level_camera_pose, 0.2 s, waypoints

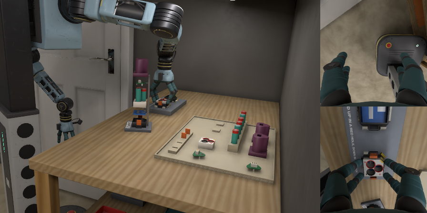R 25 309 1217, -1 100 0, 94 1 -35, 46, tips 19 -31 131, 19 31 131, -19 31 131, -19 -32 131. L -475 636 1428, 0 100 0, 64 0 -77, 112, tips 19 66 131, 19 -66 131, -19 -66 131, -19 66 131. Base. Camera 1224, 1 27 96, 100 -5 0
R506577554499600500594501465046t500500500i500500500m500500500r500500500 L381659607500600500564500423112t500500500i500500500m500500500r500500500 B500500500

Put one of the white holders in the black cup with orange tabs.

R507575553500600499596500472047t500502500i500498500m500498500r500502500
